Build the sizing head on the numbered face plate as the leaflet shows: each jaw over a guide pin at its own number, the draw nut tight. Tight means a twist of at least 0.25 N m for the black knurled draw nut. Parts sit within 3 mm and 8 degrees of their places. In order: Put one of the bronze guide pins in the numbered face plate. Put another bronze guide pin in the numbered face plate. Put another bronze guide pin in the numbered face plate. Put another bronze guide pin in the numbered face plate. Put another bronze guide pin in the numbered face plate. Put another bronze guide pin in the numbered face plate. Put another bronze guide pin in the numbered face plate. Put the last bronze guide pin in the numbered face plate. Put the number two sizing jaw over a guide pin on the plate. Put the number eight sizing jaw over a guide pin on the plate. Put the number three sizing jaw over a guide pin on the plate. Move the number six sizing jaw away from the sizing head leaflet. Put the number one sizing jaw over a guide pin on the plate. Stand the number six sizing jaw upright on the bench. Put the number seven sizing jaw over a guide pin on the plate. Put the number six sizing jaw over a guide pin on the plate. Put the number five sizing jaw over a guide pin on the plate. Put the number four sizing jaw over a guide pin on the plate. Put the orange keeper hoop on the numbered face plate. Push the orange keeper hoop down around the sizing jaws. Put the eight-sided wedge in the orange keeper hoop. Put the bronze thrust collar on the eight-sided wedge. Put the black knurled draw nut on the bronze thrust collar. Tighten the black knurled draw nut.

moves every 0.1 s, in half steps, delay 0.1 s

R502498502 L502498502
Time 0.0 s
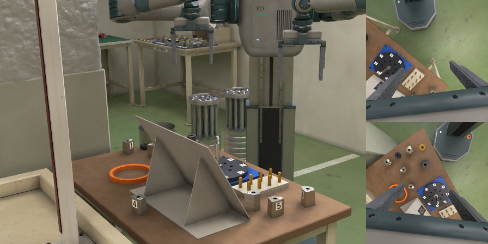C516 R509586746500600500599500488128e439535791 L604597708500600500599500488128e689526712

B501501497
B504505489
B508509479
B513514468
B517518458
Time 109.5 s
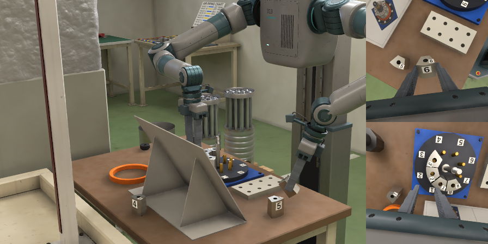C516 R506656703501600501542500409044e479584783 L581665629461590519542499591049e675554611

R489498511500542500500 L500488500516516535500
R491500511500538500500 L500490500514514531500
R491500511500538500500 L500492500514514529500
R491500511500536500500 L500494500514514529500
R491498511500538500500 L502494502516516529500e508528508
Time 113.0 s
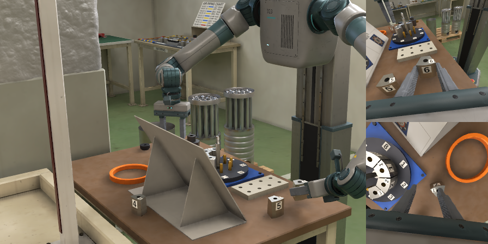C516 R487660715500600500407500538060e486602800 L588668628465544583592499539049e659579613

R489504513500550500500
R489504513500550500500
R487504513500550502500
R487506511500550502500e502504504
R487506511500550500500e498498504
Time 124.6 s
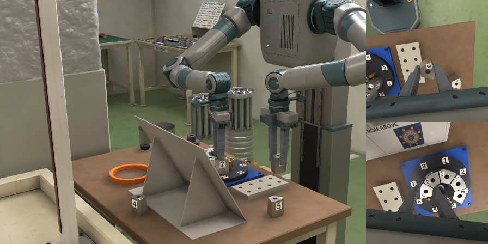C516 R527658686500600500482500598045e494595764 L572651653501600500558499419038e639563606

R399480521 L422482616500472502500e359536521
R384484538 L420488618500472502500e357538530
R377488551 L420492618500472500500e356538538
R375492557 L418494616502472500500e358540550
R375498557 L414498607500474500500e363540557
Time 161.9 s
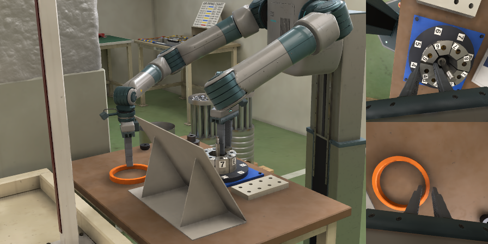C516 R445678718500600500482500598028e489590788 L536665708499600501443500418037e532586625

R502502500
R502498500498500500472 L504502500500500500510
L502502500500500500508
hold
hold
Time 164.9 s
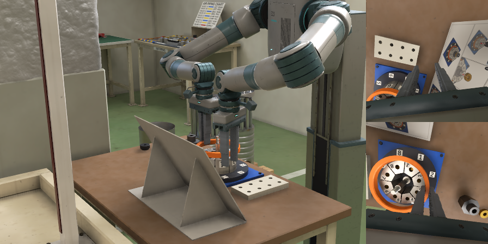C516 R518656714500600500442500582012e491593794 L535649643500600500442500418045e573557571

hold
L510504530500508500500
L515510561500516500540
L525518597500526500540
L528520619500532500540e402538571
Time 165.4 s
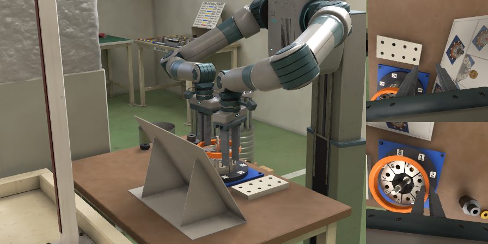C516 R518656714500600500442500582012e491593794 L537652652500600500435500424089e568560575

L533524632500536500540
L533522632500536500540
L530520615500532500500
L525516593500526500500
L517508559
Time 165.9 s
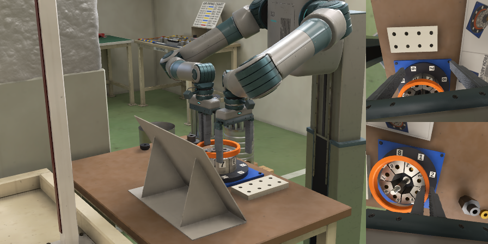C516 R518656714500600500442500582012e491593794 L542656675500600500420500440128e548569592

L512504529502508500500
L507500510
hold
hold
hold
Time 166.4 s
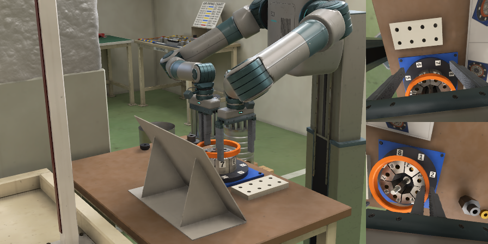C516 R518656714500600500442500582012e491593794 L543656678500600501418500442128e545571595

R500506500500500502500 L489502519
R500514498 L476508535
R500520498506500504500 L470518544
R500520500508500508500 L472526540
L483534527
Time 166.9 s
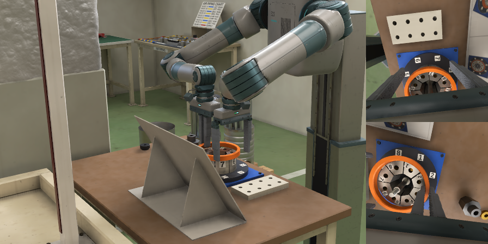C516 R518659714498600502442497582012e492595792 L539659683500600500418500442128e541573601

R504506500504500504500 L493536514
L500528506
hold
R502498502
L502500500498500500479
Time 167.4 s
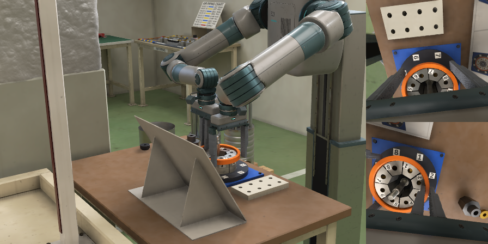C516 R518660714496600504442494582012e492595790 L538664685500600501418500442128e541577603

L502498500
hold
hold
hold
hold
R502498500500500500512
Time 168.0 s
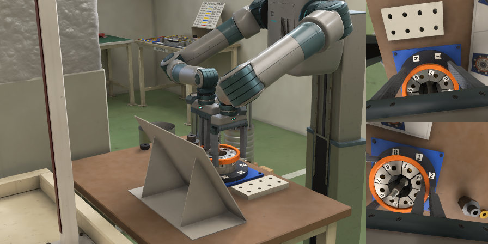C516 R518660714496600504443494582012e492595791 L538664685501600499418500442116e541577603

hold
R502498500
L498498504502500502500
L498502504
hold
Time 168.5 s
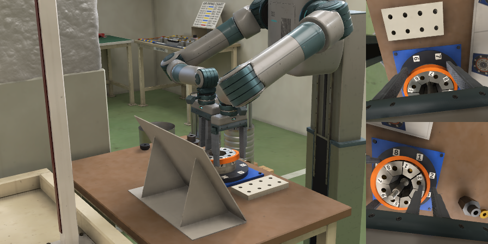C516 R518660714496600505443494582024e492595790 L538664685501600500418500442110e541577603

hold
hold
L502498502500500500500
hold
hold
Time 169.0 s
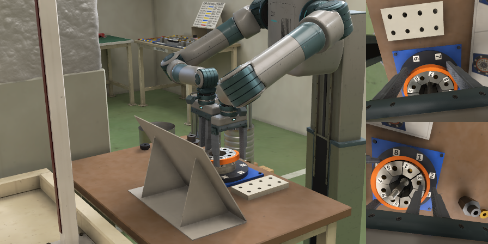C516 R518660714496600505443494582024e492595790 L539665684501600499418500442110e541577603

hold
hold
L498506504
L498516506
L496524506502500502500
L496526506
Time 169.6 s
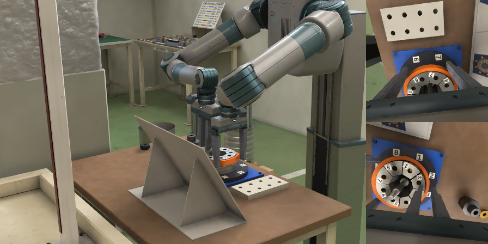C516 R518660714496600505443494582024e492595790 L539667684501600499418501442109e541578603

L496528506
L496528506
L496526508502500504500
L496524508502500504519
L496518508
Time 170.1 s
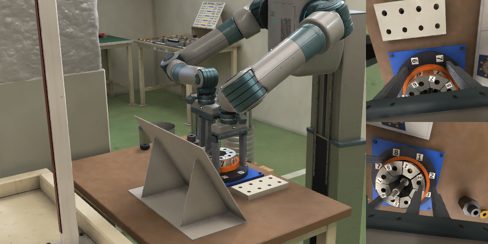C516 R518660714496600505443494582024e492595790 L538673685500600500418500442128e543582604

L498510504
hold
L502496498
L507482490
L511464479
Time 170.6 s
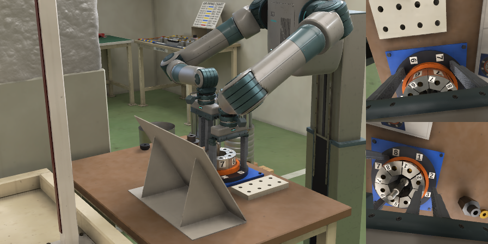C516 R518660714496600505443494582024e492595790 L538673685499600501418500443128e543582604

L508448462
L503440442
L496436420
L491434402
L490438390
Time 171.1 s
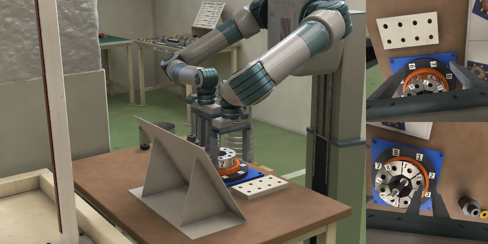C516 R518660714496600504443494582024e492595790 L538662672499600501418500443128e549571592

L490444384
L490450382
L488454386
L491462402
L492470422
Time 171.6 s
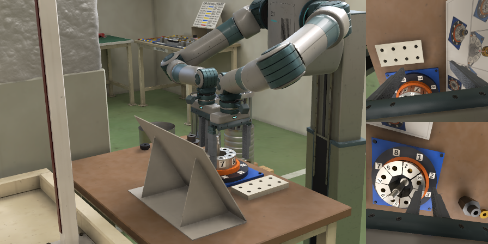C516 R518660714496600505443494582024e492595790 L535652649499600501418500443128e566557575

L495480452
hold
hold
hold
hold
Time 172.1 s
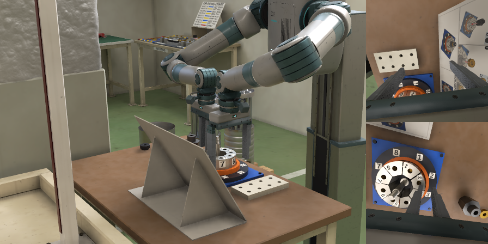C516 R518660714496600505443494582024e492595790 L534650643499600501418500442128e572554571

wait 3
L502498504
hold
hold
R494492530500502500500
R485486563500504500500
R475480599498508500500
R469480624496510498531
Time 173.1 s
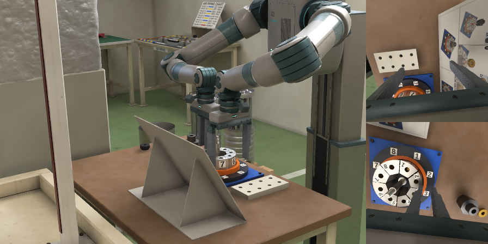C516 R516659721496600505444494583024e492593799 L535650643499600501418500442128e571554571

R465482636494510496500
R465486642494510494500
R465494640494510494500e549438666
R465502636496510496500
R470512618498510498500
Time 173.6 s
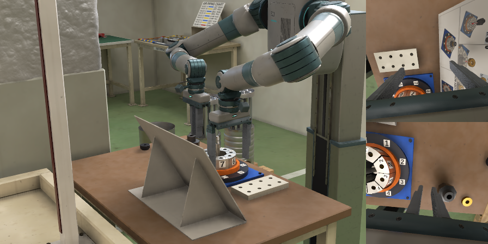C516 R509657746500600500450499586050e500583833 L535649643499600501418500442128e571554571

R477518593
R487516559500506500500
hold
R499502510
hold
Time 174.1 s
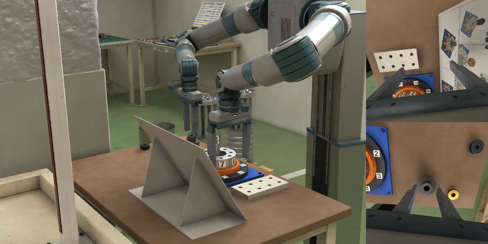C516 R505659761500600500454500589055e507578845 L534649643499600501418500442128e571554571

hold
hold
R504514498500496500500
R506532496500494500500
R506544496500494500500
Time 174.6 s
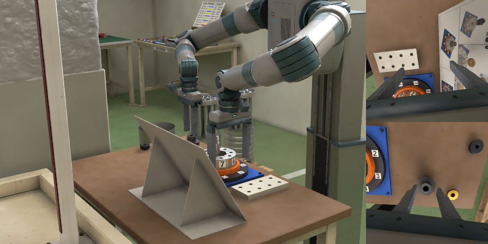C516 R505662761500600500452500588055e507579845 L534649643499600501418500442128e571554571

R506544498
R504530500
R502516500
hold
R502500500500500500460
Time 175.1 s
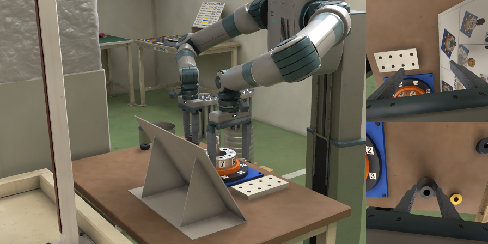C516 R505668761500600500451500587053e508582844 L534649643499600501418500442128e571554571

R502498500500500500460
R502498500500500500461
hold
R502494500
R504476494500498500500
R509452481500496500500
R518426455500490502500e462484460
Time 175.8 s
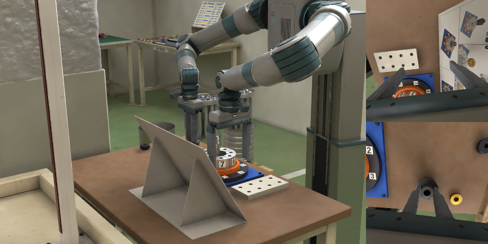C516 R506666760501600500450500587033e507582843 L534650643499600501418500442128e571554571

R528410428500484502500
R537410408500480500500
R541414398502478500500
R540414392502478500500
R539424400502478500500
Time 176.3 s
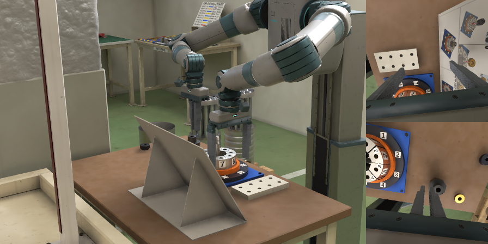C516 R511650744500600500441500581000e495581825 L535649643499600501418500442128e571554571

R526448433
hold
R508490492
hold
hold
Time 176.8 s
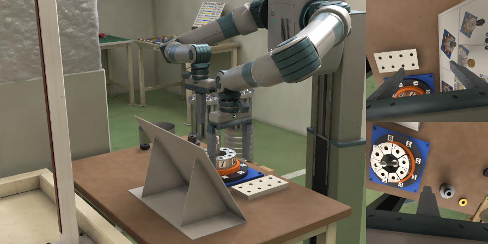C516 R515641733500600501435499576000e490581813 L535650643499600501418500442128e571554571

hold
R493512520500504500500
R486528543500508500540
R478546569500512500540
R471558588498516500540
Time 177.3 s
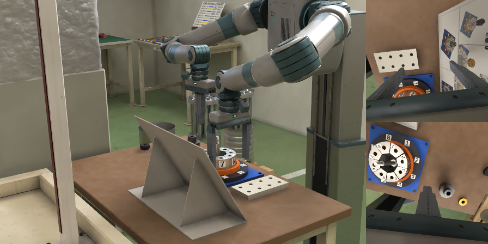C516 R514644737500600501437499577030e493582820 L534650643499600501418500442128e571554571

R467566596498518500500
R467566596498518500500
R472556582500514500500
R477544565500512500500
R486526541
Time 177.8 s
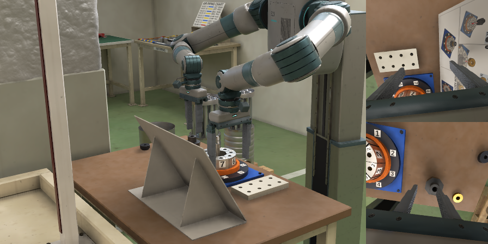C516 R507658756501600500446500584054e504581840 L535649643499600501418500442128e571554571

R493512520500504502500
hold
hold
hold
R504516500500496500500e496500494
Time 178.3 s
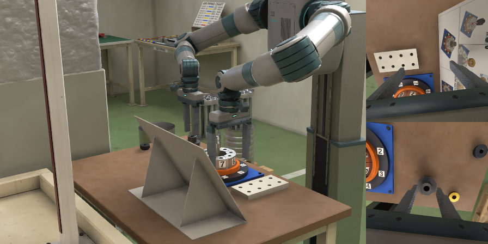C516 R506659759500600500448500585054e506581843 L534649643499600501418500442128e571554571

R504532500500494500500
R504544498
R504544500
R502530500
R502516500
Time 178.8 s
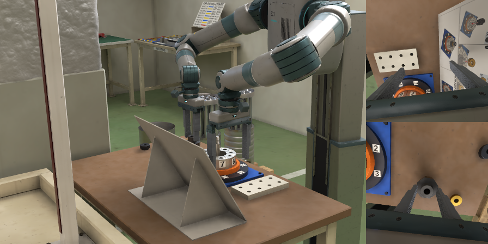C516 R506667758500600500446500584054e507583842 L534649643499600501418500442128e571554571

hold
R502500500500500500460
R502498500500500500460
R502498500500500500460
hold
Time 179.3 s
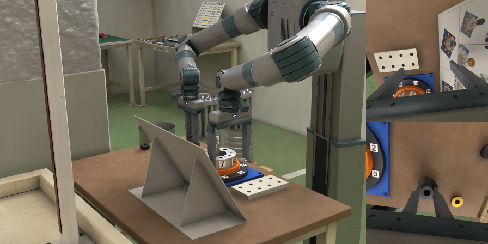C516 R506668759500600500446500584033e507584842 L534649643499600501418500442128e571554571

R502494500
R506476494500498500500
R509452481500496500500
R516426457500492500500
R526410431500486502500
R533398410500482502500
R541398398498480500500e432490389
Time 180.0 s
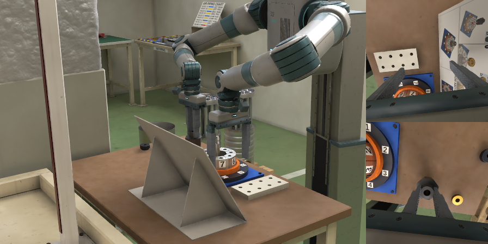C516 R509658752500600501442500581033e500583833 L534649643499600500418500442128e571554571

R540400392498480500500e431488375
R540404390498480500500e435486365
R542406390498480500500e440482355
R544410390498478500500e446472351
R544414388498478500500e446444347
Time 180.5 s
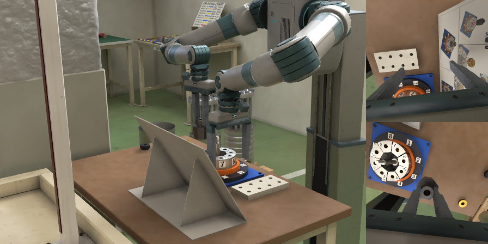C516 R516639730501600500431500572033e487581805 L534650643499600501418500442128e571554571

R544420388500478502500e452434344
R544436388500480502500e464440350
R544456392500480500500e477438359
R541480406498484500500e490456382
R534494424498486500500e497472410
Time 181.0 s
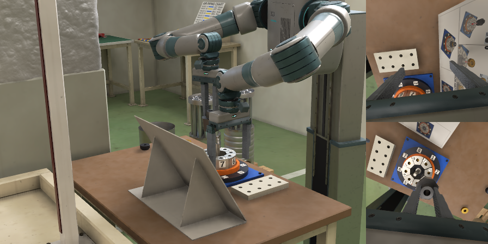C516 R526627704500600501420500560033e481569775 L534650643499600501418500442128e571554571

R522500453e503490444
R511498477e503496472
Re500498494
hold
hold
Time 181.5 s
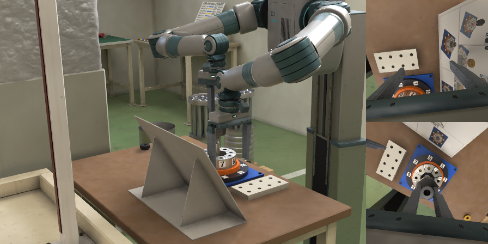C516 R528629698500600500418500557033e481569768 L534650643499600501418500442128e571554571

hold
R502498502
R502508504
R502524504
R502534504
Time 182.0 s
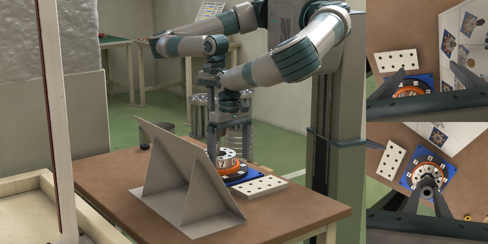C516 R528631698500600500418500557033e481570768 L535650643499600501418500442128e571554571

R502534504
R502528504
R502520504
R502516504
R502508504
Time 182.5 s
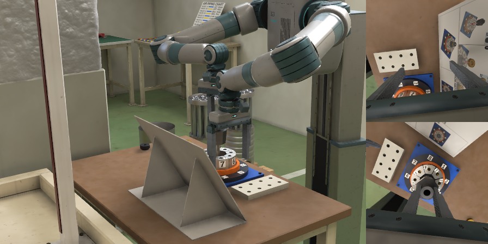C516 R528638698500600500418500557033e483575769 L534650643499600501418500442128e571554571

hold
R502504504500498500500
hold
hold
hold
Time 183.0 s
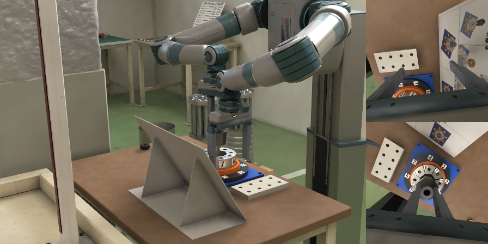C516 R528638698500600500418500557033e483575769 L535650643499600501418500442128e571554571

R502498504
R502494504
R502492502
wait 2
R504492502
R504492504
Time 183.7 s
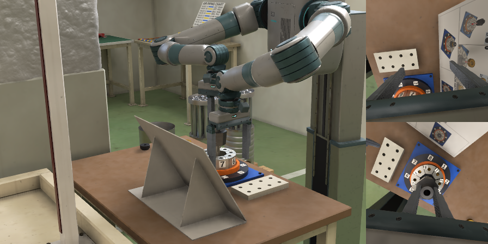C516 R528638698500600500417500556033e483575769 L534650643499600501418500442128e571554571

R504492506
hold
R500492506
R498492506
R496492504
